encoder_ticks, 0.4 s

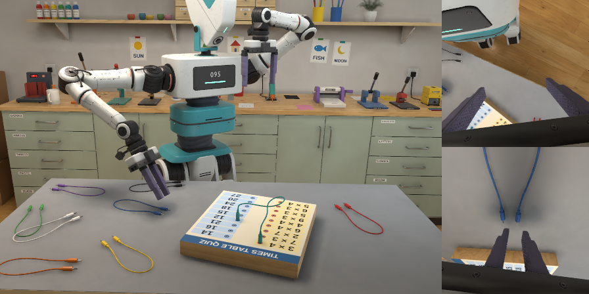R joints 59 99 -93 128 -114 28 -172, 373 -351 65, 47 27 -84, -50 87 0, 28. L joints 141 38 -93 116 -42 97 -100, 277 129 413, 0 0 -100, 0 100 0, 128. Torso joints 377. Base. Camera 1597 -873 660, -81 50 -30, 53 85 1
2717,3169,986,3502,754,2362,88,28,3647,2484,988,3372,1573,3155,912,128,377,0,0,2048

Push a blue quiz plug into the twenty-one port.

2598,3186,1077,3509,752,2328,82,28,3648,2484,989,3369,1575,3157,911,128,375,0,0,2048
